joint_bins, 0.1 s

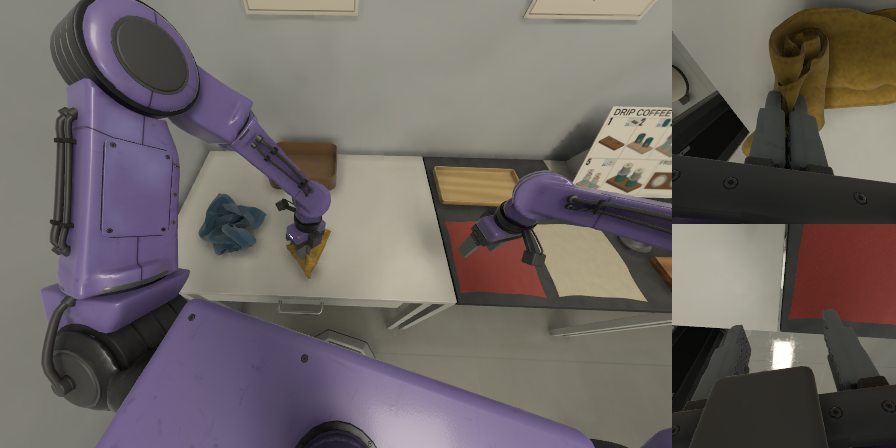R joints 136 47 32 114 -48 -72 36, 460 -250 960, 0 0 -100, 50 -87 0, 64. L joints 134 10 18 121 -27 -47 -63, 351 194 873, -26 12 -96, 83 -48 -28, 7. Torso joints 773. Base. Head 17 58. Camera 116 22 1474, 51 15 -85, 29 -96 0

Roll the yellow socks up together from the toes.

128 128 128 128 128 128 128 175 112 121 128 98 157 91 140 16 128 128 128 128 128 128
